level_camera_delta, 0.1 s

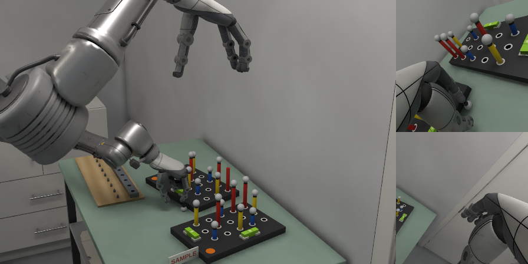R 18 228 940, 0 100 0, 92 0 40, 104, tips 9 -10 133, 25 112 135, 7 113 135, -11 113 131. L -70 743 1398, 4 100 7, -100 4 -6, 15, tips 15 -29 134, 16 -73 136, 7 -47 80, -11 -44 71. Base. Camera 792, 0 36 93, 100 0 0

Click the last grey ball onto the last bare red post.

R500500500 L504499501512513496501t500500500i500499500m500500500r500500500 B500500500
